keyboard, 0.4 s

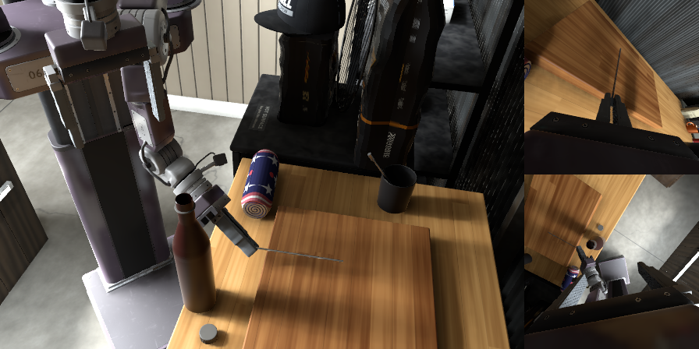R -206 400 543, 0 100 0, -85 0 -53, 110. L -24 749 596, 69 55 -48, -16 -53 -83, 8. Camera 818, 0 68 74, 100 0 0

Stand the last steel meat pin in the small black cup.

L> d35 r37 w15 k11 q11 j2 x8
